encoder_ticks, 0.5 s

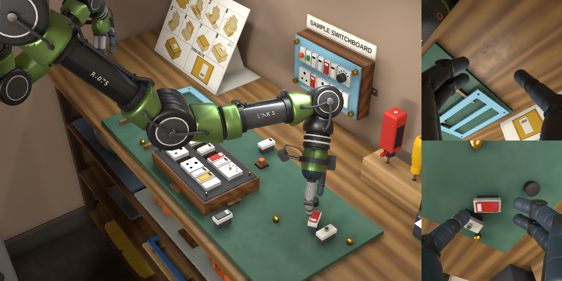R joints 20 33 58 -35 -110 -65, 578 -461 93, 1 1 -100, 79 62 1, 54, tips 0 -36 146, 12 34 146, -12 35 146. L joints 20 -2 119 -15 -80 -159, 462 385 166, 0 0 -100, 73 69 0, 56, tips 0 37 146, 12 -36 146, -12 -36 147. Torso joints 739. Base. Camera -131 -1194 1006, 42 69 -59, 83 -55 -6
2273,2429,2706,1650,792,1313,54,0,-36,146,12,34,146,-12,35,146,2271,2029,3406,1876,1132,242,56,0,37,146,12,-36,146,-12,-36,147,739,0,0,2048

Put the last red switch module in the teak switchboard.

2289,2470,2607,1667,814,1371,54,0,-36,145,12,34,146,-12,34,146,2270,2029,3406,1875,1132,242,56,0,37,146,12,-36,146,-12,-36,147,739,0,0,2048
